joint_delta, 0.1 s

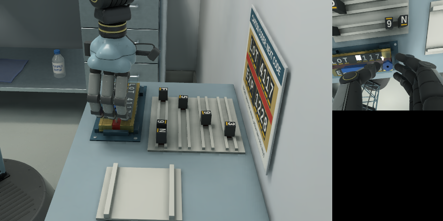R joints -32 47 -25 108 -146 -33 -135, 677 130 77, 0 -1 -100, 49 -87 1, 37, tips 0 -31 175, 30 28 178, 0 29 178, -30 28 178. Torso joints 628. Base. Camera 1296 -446 572, -54 66 -52, 77 64 2

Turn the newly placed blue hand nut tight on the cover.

R516494519503487508449501t500500500i500500500m500500500r500500500 B500500500
